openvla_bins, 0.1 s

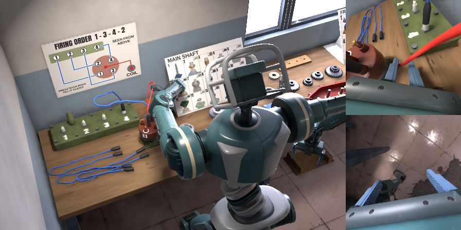R 621 206 1915, 4 71 70, 92 25 -30, 110. L -119 8 1975, -68 67 28, 1 -37 93, 25. Base. Camera 2211, -3 -71 -70

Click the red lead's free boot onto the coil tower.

128 128 128 128 128 128 255 130 127 133 137 137 127 59 128 128 128
